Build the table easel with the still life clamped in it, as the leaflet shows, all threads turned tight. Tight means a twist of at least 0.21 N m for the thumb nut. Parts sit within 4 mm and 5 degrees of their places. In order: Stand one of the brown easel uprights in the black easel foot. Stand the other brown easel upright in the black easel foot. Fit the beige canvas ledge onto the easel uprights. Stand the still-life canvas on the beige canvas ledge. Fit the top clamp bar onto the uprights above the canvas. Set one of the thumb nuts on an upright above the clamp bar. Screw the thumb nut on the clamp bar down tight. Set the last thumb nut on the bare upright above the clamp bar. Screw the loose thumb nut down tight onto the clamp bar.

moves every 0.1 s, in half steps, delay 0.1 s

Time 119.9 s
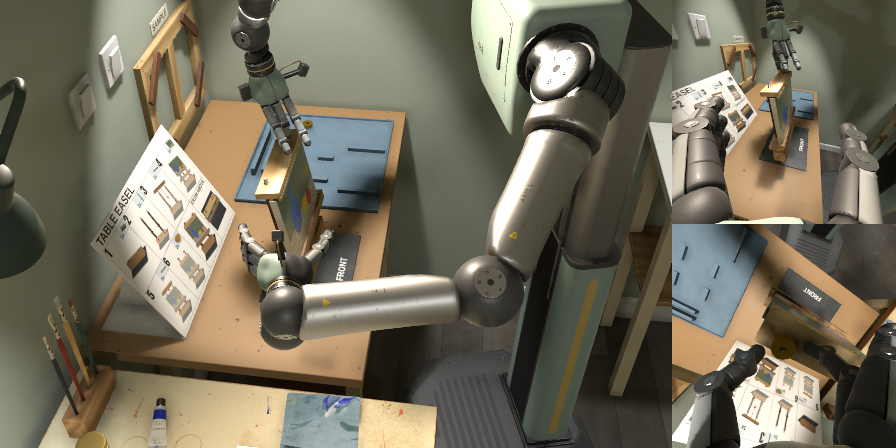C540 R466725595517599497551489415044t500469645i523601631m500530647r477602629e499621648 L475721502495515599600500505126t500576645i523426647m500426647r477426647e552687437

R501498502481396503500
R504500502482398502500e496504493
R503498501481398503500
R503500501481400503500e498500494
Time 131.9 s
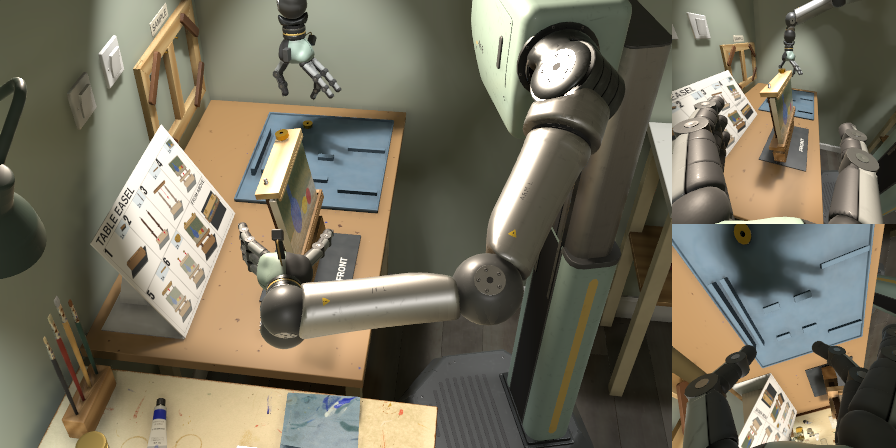C540 R471758690502599483593492464065t500458644i523603629m500541646r477603629e535649697 L475721502495515599600500505126t500576645i523426647m500426647r477426647e552687438

R510552602517454508500e484530487
R511554596519458507500
R511558589516460506500
R507562569513468506500
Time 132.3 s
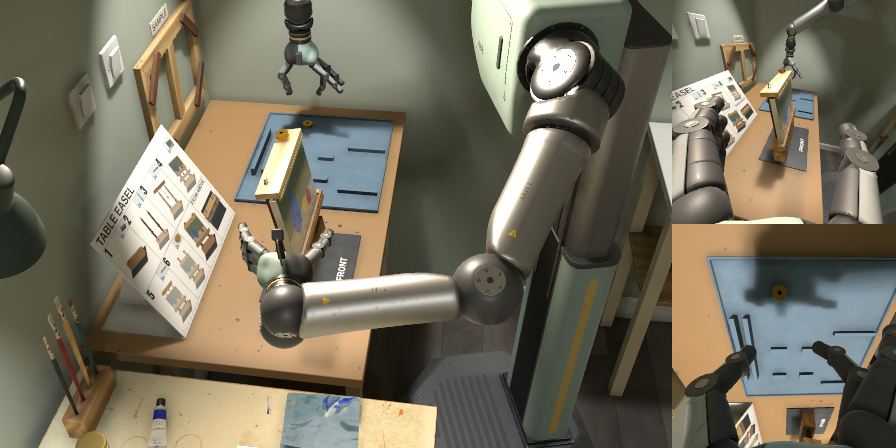C540 R473770713501600495600499495065t500458644i523603629m500541646r477603629e532655695 L475721502495515599600500505126t500576645i523426647m500426647r477426647e552687438

R505568544509480503500
R503560519504492502500
R503548505504496502500
R502526499
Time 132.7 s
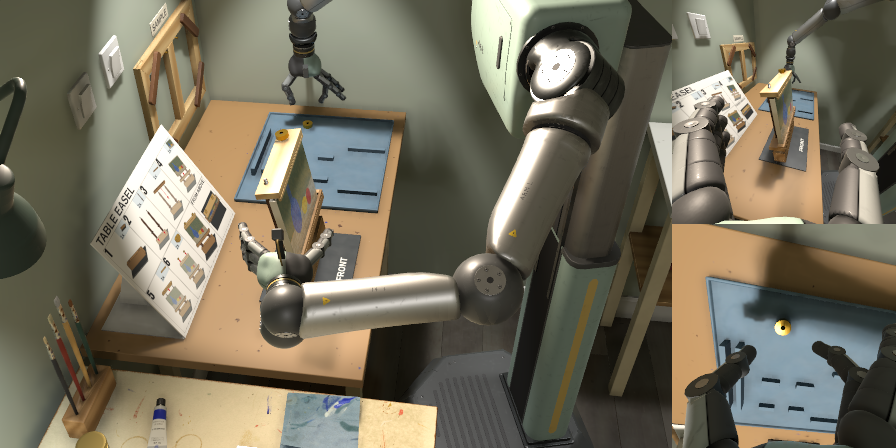C540 R473785722499600500600501509065t500458644i523603629m500541646r477603629e527665690 L475721502495515599600500505126t500576645i523426647m500426647r477426647e552687438

R502508496
hold
hold
hold
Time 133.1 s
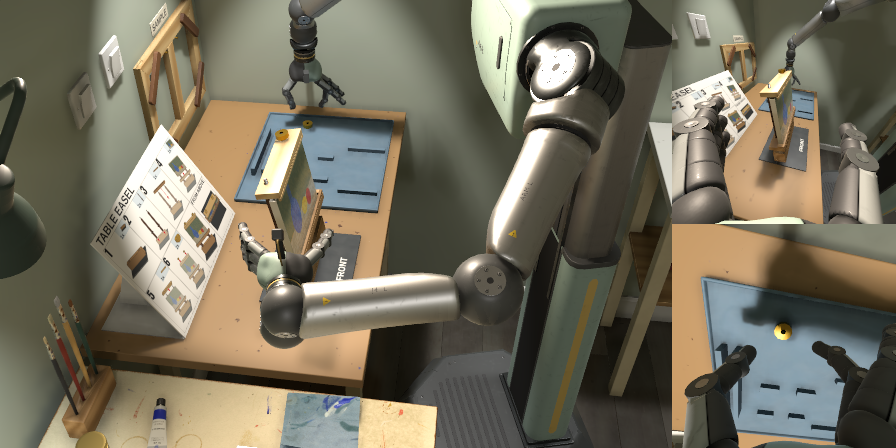C540 R473787721499600501600501509065t500458644i523603629m500541646r477603629e526667689 L475721502495515599600500505126t500576645i523426647m500426647r477426647e552687438

hold
hold
R502496496
hold
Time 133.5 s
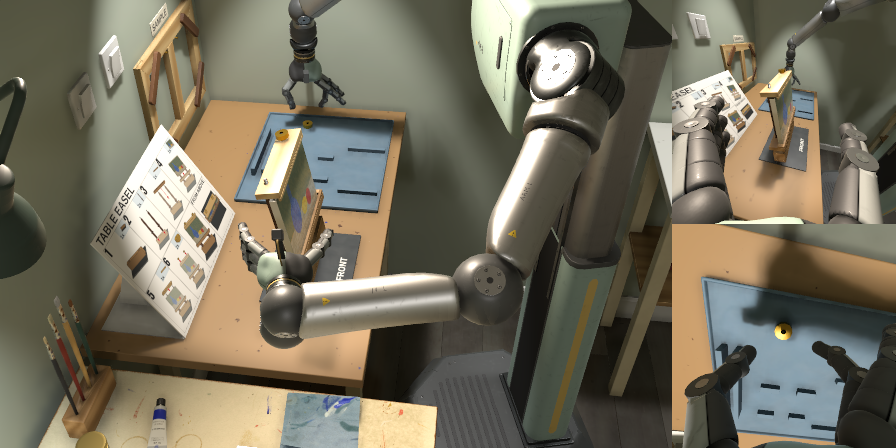C540 R473787721499600501600501509065t500458644i523603629m500541646r477603629e526667689 L475721502495515599600500505126t500576645i523426647m500426647r477426647e552687438

hold
R503512498t500501500m500499500
R502526496t500504500m500496500
R502532496497500499500t500505500m500495500
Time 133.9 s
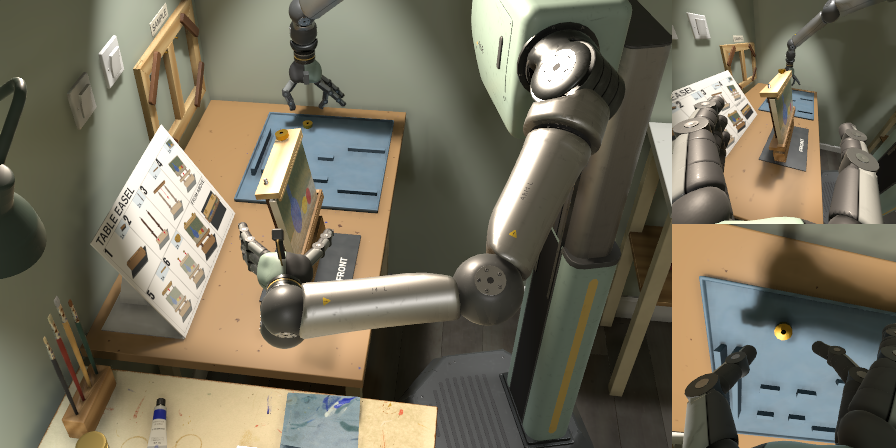C540 R473789721499600501600501509064t500458644i523603629m500540646r477603629e526668689 L475721502495515599600500505126t500576645i523426647m500426647r477426647e552687438

R502530499m500495500
R502530499t500505500m500495500
R503526498t500505500m500495500
R503522498m500495500
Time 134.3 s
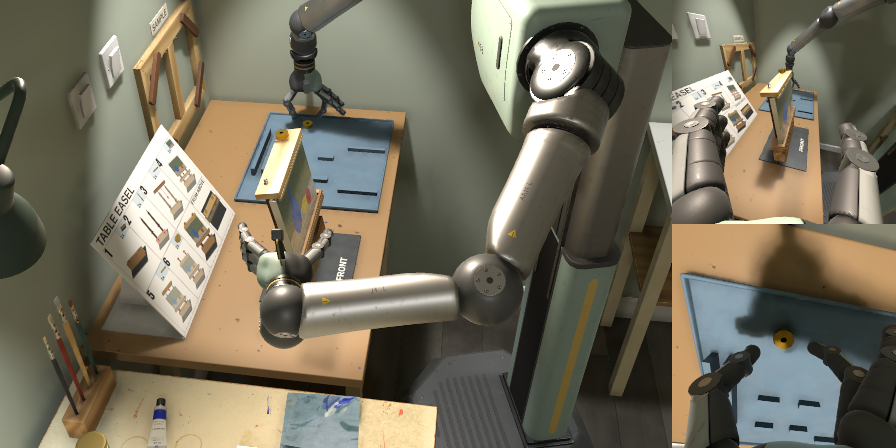C540 R473796721499600500600501509054t500463644i523603629m500535646r477603629e523675684 L475721502495515599600500505126t500576645i523426647m500426647r477426647e552687438

R502520499t500504500m500495500
R502518499t500504500m500495500
R502516496t500504500m500495500e494534473
R503508498t500504500m500495500e498522482
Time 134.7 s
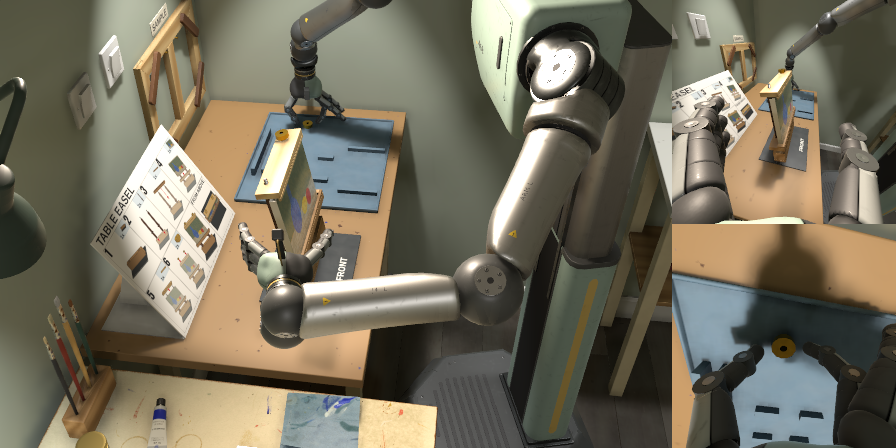C540 R473801721499600500600501509044t500468644i523603629m500529646r477603629e522682679 L475721502495515599600500505126t500576645i523426647m500426647r477426647e552687438

Rt500504500m500495500e498512489
Rt500504500m500496500
Rt500504500m500496500
Rt500504500m500496500
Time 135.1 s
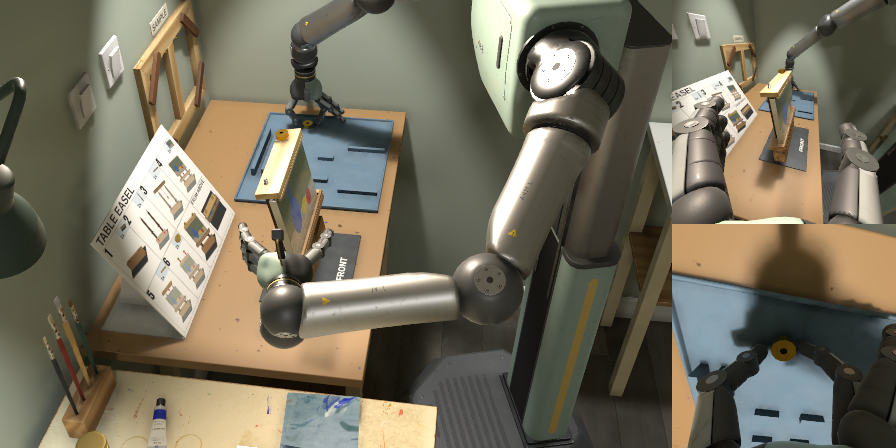C540 R473802721499600500600501509034t500472644i523603629m500523646r477603629e522685677 L475721502495515599600500505126t500576645i523426647m500426647r477426647e552687438

Rt500504500m500496500
Rt500504500m500496500
Rt500504500m500496500
Rt500499500m500499500
